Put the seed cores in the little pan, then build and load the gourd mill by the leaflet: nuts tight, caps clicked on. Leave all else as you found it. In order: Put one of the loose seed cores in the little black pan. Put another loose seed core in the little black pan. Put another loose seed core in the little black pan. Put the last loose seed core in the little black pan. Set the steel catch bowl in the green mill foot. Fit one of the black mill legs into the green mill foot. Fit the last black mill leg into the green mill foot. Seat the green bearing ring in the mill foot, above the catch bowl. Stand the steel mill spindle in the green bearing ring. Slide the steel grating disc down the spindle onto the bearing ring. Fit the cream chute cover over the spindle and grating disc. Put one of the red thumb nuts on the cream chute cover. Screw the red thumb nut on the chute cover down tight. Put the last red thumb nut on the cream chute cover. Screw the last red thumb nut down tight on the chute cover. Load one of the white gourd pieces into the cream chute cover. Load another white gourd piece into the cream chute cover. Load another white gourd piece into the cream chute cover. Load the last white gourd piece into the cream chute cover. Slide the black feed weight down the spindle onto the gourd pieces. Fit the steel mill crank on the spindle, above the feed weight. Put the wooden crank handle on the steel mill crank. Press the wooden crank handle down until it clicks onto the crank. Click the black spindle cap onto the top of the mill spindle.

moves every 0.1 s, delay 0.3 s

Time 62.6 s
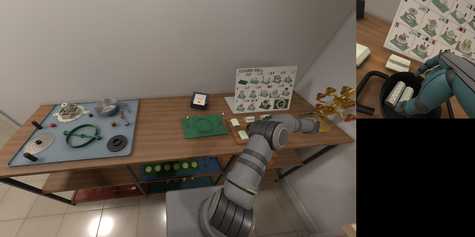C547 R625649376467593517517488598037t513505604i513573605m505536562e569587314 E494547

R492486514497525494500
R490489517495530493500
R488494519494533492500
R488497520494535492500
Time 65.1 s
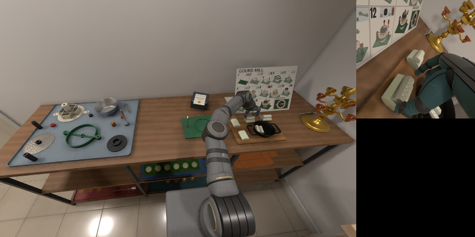C547 R615653398510599501599489511039t513504604i513575605m505536562e535608331 E494547

R500500500t500499500i500498500
Rt500503500i500496500
Rt501507500i501492500m500500498
Rt501512499i501489499m500500497
hold
Rt501512499i501488499m500500497
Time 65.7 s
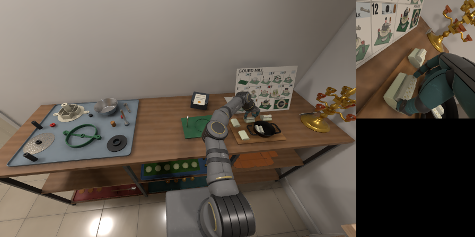C547 R615654398510599501599489511032t513507604i513568605m505536562e535609331 E494547

Rt500512499m500500497
R500498500
R500487499500499500500m500500497
R501476498500497500500
R505471493500488501500
R509476487500478501500t501512499m500500498e487471495
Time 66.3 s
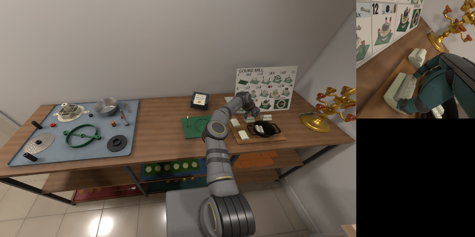C547 R615654398510599501599489511031t513509604i513567605m505536557e535609331 E494547

R513485482500471500500
R514492480500469500500
R515497479500468499500
R515500480500468500500m500501499
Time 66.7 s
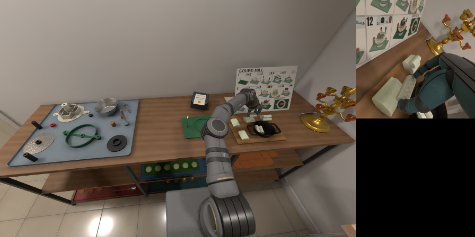C547 R616646396509600502597490523031t512509604i513567605m505536555e532602330 E494547

R515500480500467500500
R514500481500467500500e539463477
R514499481500467499500
R514499481500467499500
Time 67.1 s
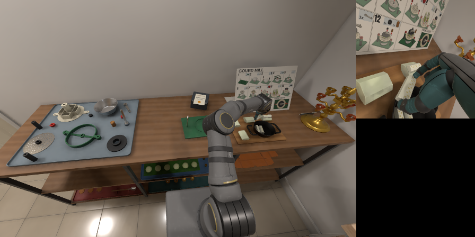C547 R621644389508599506582490557031t513509604i513567605m505537554e534587325 E494547

R515500481500467499500
R515502482500467500500
R513507484500471500500
R511510486500476500500
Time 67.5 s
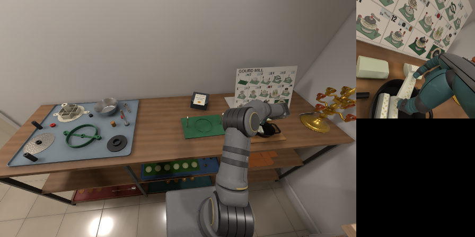C547 R626645383505599509554490583031t513509604i513567605m505537553e548576318 E494547

R506508491500485500500
hold
R500501499
R500500500500499501500
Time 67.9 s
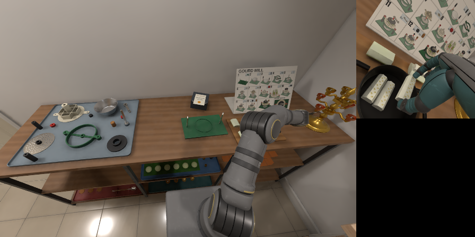C547 R631647377503599510522490597031t513509604i513567605m505537553e560578314 E494547

hold
R500500500
hold
hold
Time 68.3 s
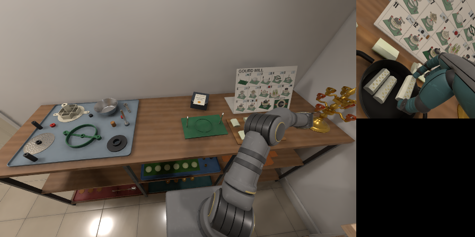C547 R631648376502599510515490598031t513509604i513567605m505537553e562579313 E494547

R500501501503501500500
R499503501505501501500
R499513500
R499523500t502512499i500488498
R500528500e504512505
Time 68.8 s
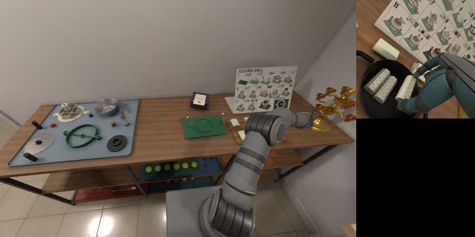C547 R631648376501599511515489598031t513509604i513567605m505537553e563579313 E494547

R500524500e503512506
R500515500
hold
hold
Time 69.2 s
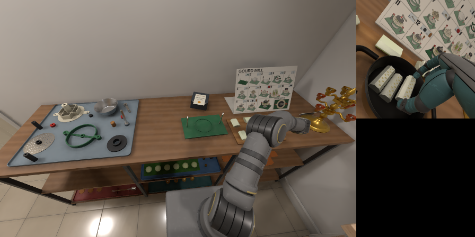C547 R631654376500599515516486598031t513509604i512567605m505537553e564581314 E494547

hold
R500499500t500509499i501492499
R500498500t500503500i500497500
Rt500499500i500501500
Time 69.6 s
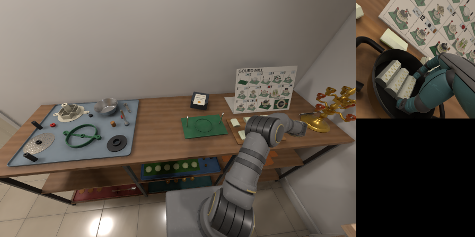C547 R631658376500599515516486598031t514509604i512567605m505537553e565583315 E494547

Rt500498500
Rt500497500i500503500
Rt500496500i500504500
Ri500504500
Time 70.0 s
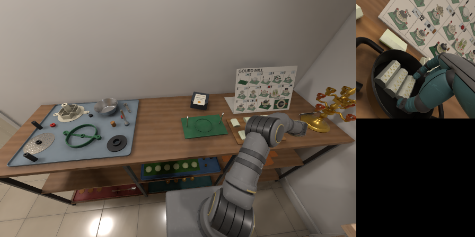C547 R631657376500599515516485598030t514509604i512566605m505537553e565582315 E494547

Rt500498500i500504500
hold
hold
Rm500499502
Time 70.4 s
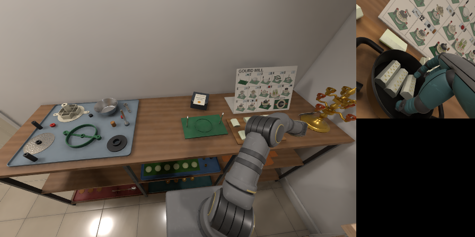C547 R631657376500599515516485598036t514505604i512570605m505537553e565582315 E494547

R500495500t499501500m500500505
R500484498m500499507
R499473497500503500500t499497500i501504500m500499506
R498466498499508500500m500500505
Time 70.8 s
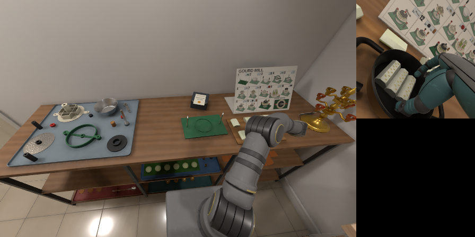C547 R631658376500599515516486598038t514505604i512573605m505537553e565582315 E494547

R498467500499513500500
R498475503498516500500
R498484503499514500500
R498492503499509500500
